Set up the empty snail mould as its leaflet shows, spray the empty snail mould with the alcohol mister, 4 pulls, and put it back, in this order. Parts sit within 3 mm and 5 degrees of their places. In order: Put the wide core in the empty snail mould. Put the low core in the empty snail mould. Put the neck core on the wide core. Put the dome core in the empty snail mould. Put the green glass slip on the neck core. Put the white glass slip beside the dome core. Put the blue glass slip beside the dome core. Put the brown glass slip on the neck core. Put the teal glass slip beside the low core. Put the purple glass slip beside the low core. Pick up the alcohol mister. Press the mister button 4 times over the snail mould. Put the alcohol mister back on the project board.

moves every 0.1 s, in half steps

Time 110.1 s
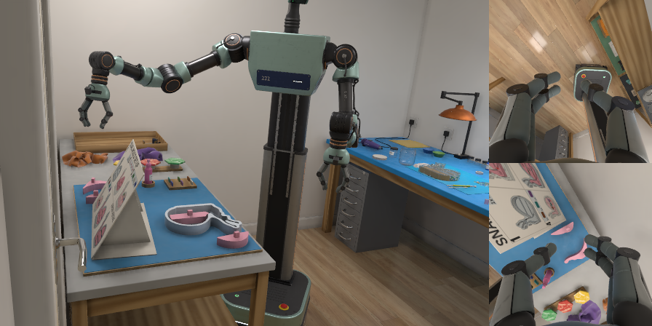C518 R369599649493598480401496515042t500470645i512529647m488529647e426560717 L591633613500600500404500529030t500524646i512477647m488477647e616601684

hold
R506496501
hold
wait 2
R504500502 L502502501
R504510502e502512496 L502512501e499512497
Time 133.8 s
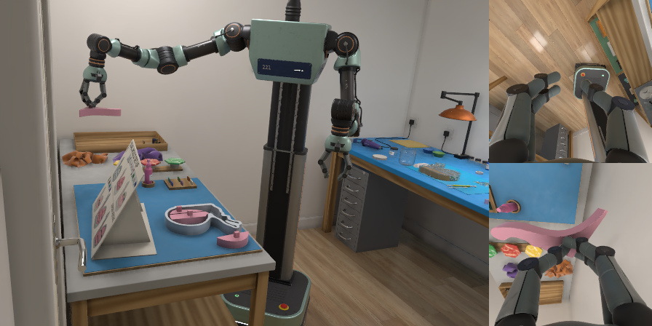C518 R356586681486599499416488448000t500491644i512497642m488511647e420543737 L591622613500600500404500529030t500524646i512477647m488477647e616590684

B502502500
B507506500
R504494500 B515513500
B524520499
R509494491502500501500 B531525499
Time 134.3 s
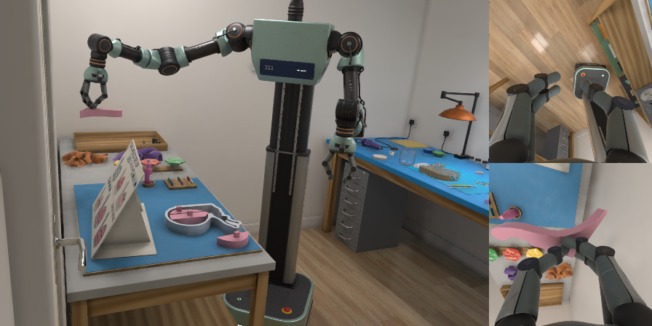C518 R360586673486599499416488448000t500491644i512497642m488511647e423543729 L594621605500600500404500530030t500524646i512477647m488477647e619590676

B539531499
B543535499
R503498499 B547539499
B550541499
B552543499
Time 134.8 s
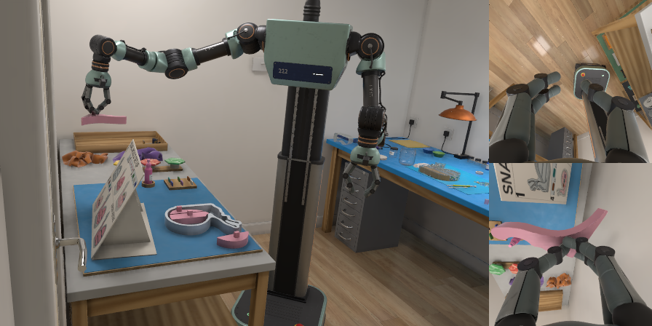C518 R372586643486599500415488448000t500491644i512497642m488511647e435543701 L606622574500600500405500530030t500524646i512477647m488477647e630590647

B551542499
B551542499
B548539499
B544536499
B540532499
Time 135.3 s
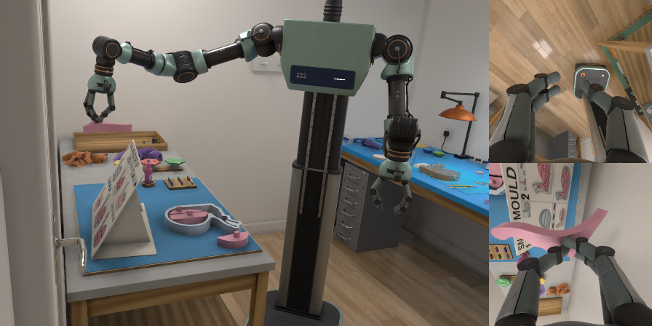C518 R385586611486599500415488448000t500491644i512497642m488511647e448543670 L619622542500600500405500530030t500524646i512477647m488477647e643590615

B533527500
B526522500
B519516500
B511509499
hold
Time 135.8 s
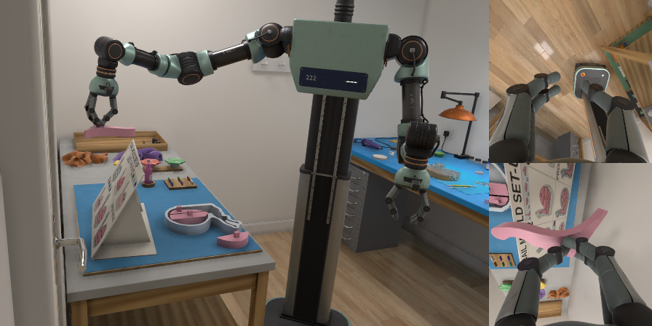C518 R390586598486599500415488448000t500491644i512497642m488511647e454543655 L624622528500600501405500530030t500524646i512477647m488477647e649590600

hold
hold
hold
hold
hold
